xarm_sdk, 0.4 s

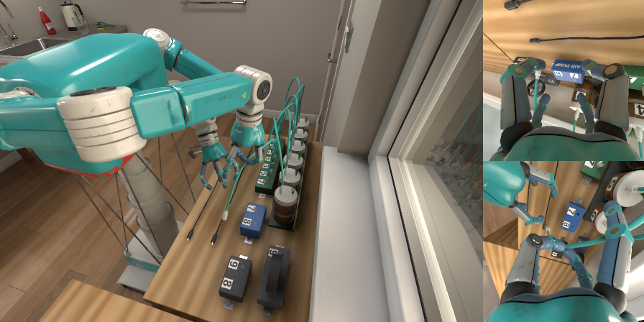R 486 -74 246, -7 -3 -100, 90 -44 -5, 0, tips 0 -6 113, 75 0 122, 0 8 113, -75 0 122. L 401 -55 127, 39 -38 -84, -47 70 -54, 72, tips 0 43 123, 43 0 123, 0 -43 123, -42 0 123. Base. Camera 628 -539 672, -24 72 -66, 96 29 -4
right.set_servo_cartesian([485.5, -74.5, 246.3, -177.3, 3.3, 63.8])
right.set_gripper_position(1)
right.move_thumb(0.0, -5.9, 112.8)
right.move_index(75.3, 0.0, 121.8)
right.move_middle(0.0, 7.7, 113.2)
right.move_ring(-75.2, 0.0, 121.7)
left.set_servo_cartesian([401.4, -55.4, 127.4, -147.4, 5.4, -142.9])
left.set_gripper_position(487)
left.move_thumb(0.0, 42.9, 123.0)
left.move_index(42.6, 0.0, 123.2)
left.move_middle(0.0, -42.7, 123.1)
left.move_ring(-42.3, 0.0, 123.0)
base.move(0.0, 0.0, 0.0)

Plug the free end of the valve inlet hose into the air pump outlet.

right.set_servo_cartesian([485.7, -74.5, 246.4, -177.3, 3.3, 63.8])
right.set_gripper_position(0)
right.move_thumb(0.0, 3.4, 105.5)
right.move_index(75.0, 0.0, 121.9)
right.move_middle(0.0, -6.9, 102.2)
right.move_ring(-75.3, 0.0, 121.7)
left.set_servo_cartesian([359.7, -130.0, 148.4, -138.0, 3.1, -146.0])
left.set_gripper_position(489)
left.move_thumb(0.0, 43.3, 123.0)
left.move_index(42.6, 0.0, 123.0)
left.move_middle(0.0, -43.0, 123.1)
left.move_ring(-42.7, 0.0, 123.0)
base.move(0.1, 0.0, 0.0)
